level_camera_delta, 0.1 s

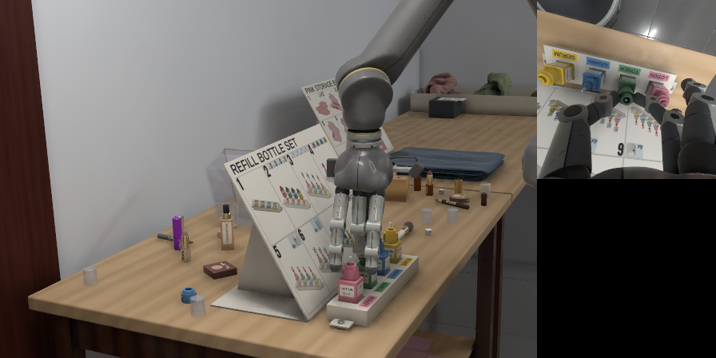R 155 436 1288, 0 100 0, -31 0 -95, 20, tips 0 -23 175, 30 98 176, 0 20 178, -30 95 176. Base. Camera 543, -1 24 97, 100 3 0

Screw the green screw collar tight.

R500500500499493501485t500523490i500500500m500464482r500500500 B500500500
